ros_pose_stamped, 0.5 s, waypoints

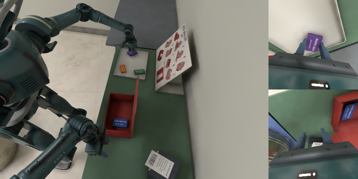R 465 -226 146, 34 -1 -94, -2 100 -1, 50. L 501 560 22, 15 13 -98, -65 76 0, 44. Base. Camera 549 -448 867, 1 61 -79, 99 10 8
right_pose: {position: {x: 0.4649, y: -0.2259, z: 0.1461}, orientation: {x: -0.010, y: 0.985, z: -0.005, w: 0.171}}
right_gripper: {position: 0.0501}
left_pose: {position: {x: 0.5008, y: 0.5599, z: 0.0223}, orientation: {x: -0.343, y: 0.934, z: 0.035, w: 0.096}}
left_gripper: {position: 0.0438}
base: {forward: 0.0000, left: 0.0000, turn_left: 0.000}

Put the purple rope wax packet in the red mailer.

right_pose: {position: {x: 0.4648, y: -0.2259, z: 0.1461}, orientation: {x: -0.010, y: 0.985, z: -0.005, w: 0.171}}
left_pose: {position: {x: 0.4995, y: 0.5055, z: 0.1035}, orientation: {x: -0.344, y: 0.934, z: 0.035, w: 0.097}}
left_gripper: {position: 0.0362}
base: {forward: 0.0000, left: -0.0001, turn_left: 0.000}
